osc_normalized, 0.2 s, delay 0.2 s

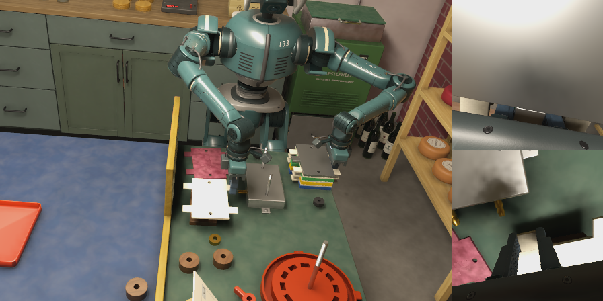R 589 -106 71, 1 1 -100, 100 3 1, 25. L 412 253 12, 0 0 -100, -100 0 0, 26. Base. Camera 1625 -255 989, -80 9 -60, 3 99 11

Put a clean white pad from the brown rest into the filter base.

[-0.037, 0.054, 0.174, 0.000, 0.000, 0.000, 0.71, 0.000, 0.000, 0.000, 0.000, 0.000, 0.000, 0.70, 0.000, 0.000, 0.000]
